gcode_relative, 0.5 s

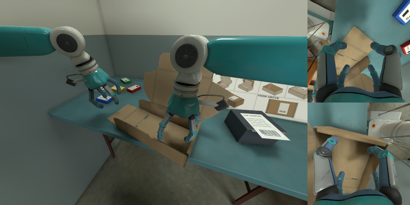R 391 34 866, -5 -3 -100, -72 70 1, 120, tips 0 -67 123, 35 0 125, 0 67 123, -67 0 123. L 431 327 890, 22 -16 -96, 32 94 -8, 75, tips 0 44 123, 44 0 123, 0 -44 123, -44 0 123. Base. Head 21 35. Camera 159 32 1117, 77 29 -57, 35 -94 0

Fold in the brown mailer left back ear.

T1 G91 G1 X2.4 Y8.3 Z5.6 A3.0 B-2.8 C-0.1 S119.6
T1 M100 (index) 33.7 0.0 -2.5
T2 G91 G1 X0.0 Y0.0 Z0.0 A0.0 B0.0 C0.0 S75.4
